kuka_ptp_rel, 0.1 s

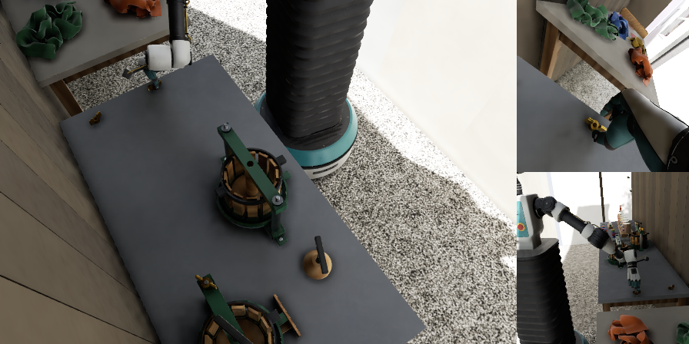R joints -30 56 71 48 -86 155, 34 -663 39, -3 0 -100, -98 -21 3, 18, tips 15 23 124, 15 70 126, 6 44 74, -10 40 66, -22 39 60. Torso joints 459. Base. Camera 1070 -661 1104, -45 17 -87, 37 93 -1

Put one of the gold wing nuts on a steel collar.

PTP_REL {A1 1.50, A2 -1.18, A3 -1.58, A4 -1.49, A5 0.04, A6 -0.94}
